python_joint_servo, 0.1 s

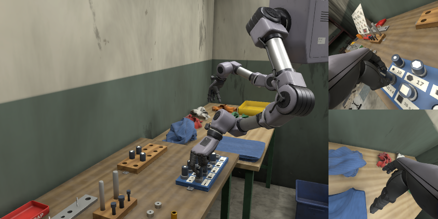R joints 31 -10 76 163 78 -167, 623 -92 207, -13 -1 -99, 97 -19 -12, 96, tips 15 -12 123, 26 105 124, 5 106 125, -16 106 122, -40 102 103. L joints -47 16 112 -27 -74 112, 120 448 74, 0 1 -100, 1 -100 -1, 21, tips 16 -28 125, 22 -64 126, 5 -64 125, -12 -43 56, -28 -40 51. Torso joints 678. Base. Camera -702 1149 585, 82 -53 -24, -54 -84 0
right.servo_j([0.534, -0.170, 1.319, 2.841, 1.353, -2.923])
right.gripper.move(0.096)
right.move_thumb(0.015, -0.012, 0.123)
right.move_index(0.026, 0.105, 0.124)
right.move_middle(0.005, 0.106, 0.125)
right.move_ring(-0.016, 0.106, 0.122)
right.move_little(-0.040, 0.102, 0.103)
left.servo_j([-0.823, 0.285, 1.952, -0.471, -1.287, 1.952])
left.gripper.move(0.021)
left.move_thumb(0.016, -0.028, 0.125)
left.move_index(0.022, -0.064, 0.126)
left.move_middle(0.005, -0.064, 0.125)
left.move_ring(-0.012, -0.043, 0.056)
left.move_little(-0.028, -0.040, 0.051)
torso.move(0.678)
base.move(0.000, 0.000, 0.000)

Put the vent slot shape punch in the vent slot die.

left.servo_j([-0.810, 0.274, 1.917, -0.481, -1.263, 1.957])
left.gripper.move(0.022)
left.move_thumb(0.015, -0.027, 0.125)
left.move_index(0.022, -0.065, 0.126)
